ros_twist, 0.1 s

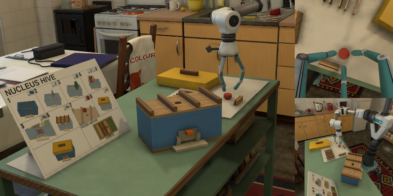R 450 -226 63, 0 0 -100, -20 -98 0, 46, tips 0 -29 199, 26 15 199, -26 15 199. Base. Camera -80 1395 631, 47 -82 -34, -87 -48 -5

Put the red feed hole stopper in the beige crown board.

twist: {linear: {x: -0.002, y: -0.009, z: -0.059}, angular: {x: 0.00, y: 0.00, z: 0.00}}
gripper: {position: 0.046}
thumb: {thumb_x: 0.000, thumb_y: 0.000, thumb_z: 0.000}
index: {index_x: 0.000, index_y: 0.000, index_z: 0.000}
middle: {middle_x: 0.000, middle_y: 0.000, middle_z: 0.000}
cmd_vel: {linear: {x: 0.000, y: 0.000}, angular: {z: 0.00}}
